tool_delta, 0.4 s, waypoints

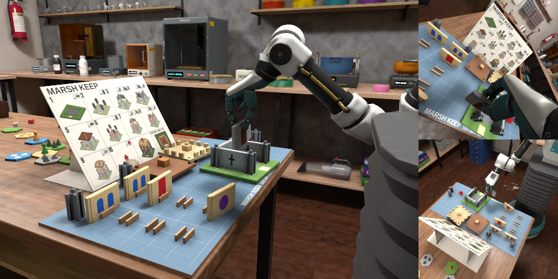R 82 181 786, 5 99 9, -87 0 49, 7, tips 15 36 124, 24 58 125, 6 58 126, -10 43 56, -22 42 51. Base. Camera 357, 0 27 96, 100 0 0

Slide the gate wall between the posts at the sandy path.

R500499499500500500493t500512496i499494498m500492497r500500500l501500500 B493442477
